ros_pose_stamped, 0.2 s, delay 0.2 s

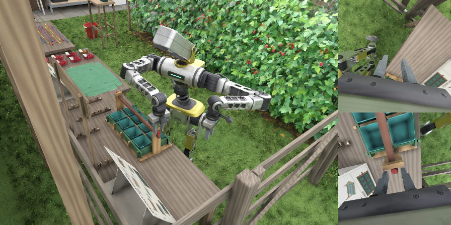R 431 92 204, 0 0 -100, -93 36 0, 32. L 326 343 224, 0 0 -100, 100 -4 0, 34. Base. Camera 1265 644 1105, -68 -40 -61, -53 84 4
right_pose: {position: {x: 0.4309, y: 0.0917, z: 0.2035}, orientation: {x: 0.565, y: -0.825, z: -0.001, w: 0.001}}
right_gripper: {position: 0.0324}
left_pose: {position: {x: 0.3263, y: 0.3431, z: 0.2240}, orientation: {x: 0.722, y: 0.692, z: -0.001, w: 0.002}}
left_gripper: {position: 0.0342}
base: {forward: 0.0000, left: 0.0000, turn_left: 0.000}

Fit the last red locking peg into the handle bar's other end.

right_pose: {position: {x: 0.3816, y: 0.0455, z: 0.2493}, orientation: {x: 0.565, y: -0.825, z: -0.002, w: 0.000}}
right_gripper: {position: 0.0798}
left_pose: {position: {x: 0.3262, y: 0.3430, z: 0.2241}, orientation: {x: 0.722, y: 0.692, z: -0.001, w: 0.002}}
